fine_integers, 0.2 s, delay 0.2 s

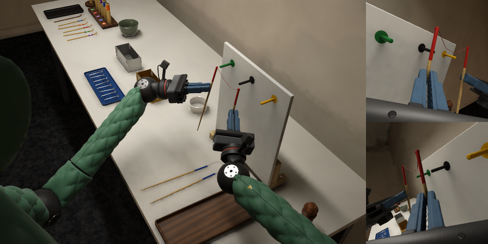R 789 -109 340, 89 39 25, 42 -90 -12, 5. L 872 16 343, 28 -94 20, -96 -27 7, 4. Camera -23 -352 1044, 67 34 -66, 46 -89 2
78851,-10948,33972,-16868,-2434,-21204,471,87152,1607,34272,12683,-8768,14736,445

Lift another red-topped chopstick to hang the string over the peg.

79328,-11568,35038,-17182,-1929,-21860,7,87522,750,35095,12546,-8517,14876,8
